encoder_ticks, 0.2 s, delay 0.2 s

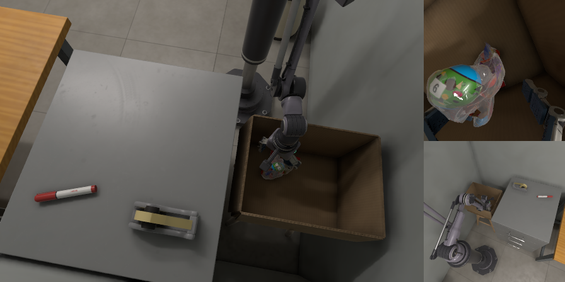R joints -54 83 161 3 86 -139, 292 431 569, -1 9 -100, 24 -97 -9, 88. Camera 598 475 1357, -21 -25 -95, -82 58 3
1429,2995,3877,2087,3028,462,88

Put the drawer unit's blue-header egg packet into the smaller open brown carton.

1431,2994,3879,2092,3025,459,39
